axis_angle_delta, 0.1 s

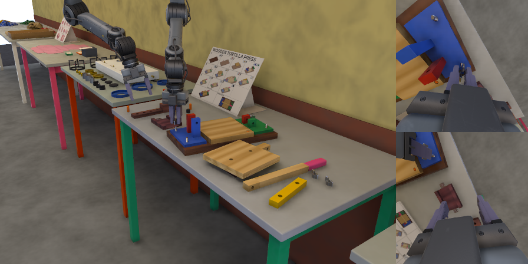R 272 16 975, 19 22 -96, 3 -97 -22, 70. L 423 132 903, 0 0 -100, -50 -87 0, 17. Base. Camera 1747 -153 1407, -89 25 -38, 27 96 0

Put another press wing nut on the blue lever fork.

left position: -0.1 0.0 -0.1; rotation: 0.41 0.17 -0.90 0.1; gripper: 0.0
base: 0.0 0.0 0.0
